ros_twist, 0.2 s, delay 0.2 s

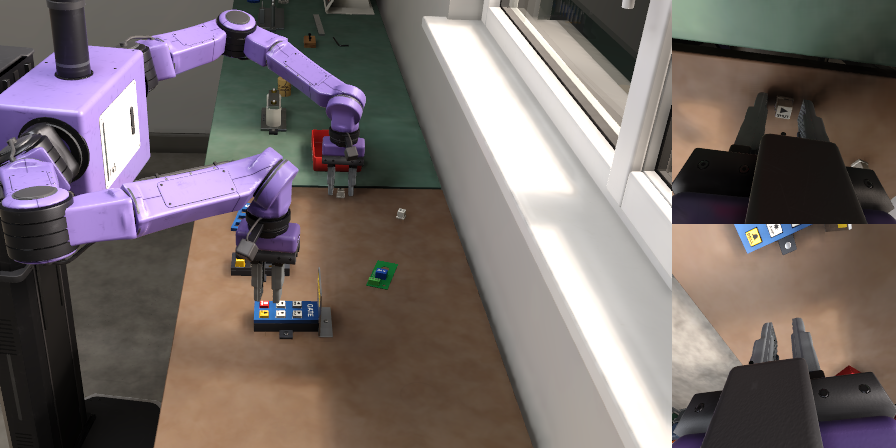R 470 -300 142, 0 0 -100, 100 0 0, 20. L 528 318 20, 0 0 -100, 99 10 0, 36. Base. Camera 672 -1414 931, -8 86 -50, 99 11 5

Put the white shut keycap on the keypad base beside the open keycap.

right_twist: {linear: {x: 0.000, y: 0.000, z: 0.000}, angular: {x: 0.00, y: 0.00, z: 0.00}}
right_gripper: {position: 0.020}
left_twist: {linear: {x: 0.000, y: 0.000, z: 0.000}, angular: {x: 0.00, y: 0.00, z: 0.00}}
left_gripper: {position: 0.000}
cmd_vel: {linear: {x: 0.000, y: 0.000}, angular: {z: 0.00}}
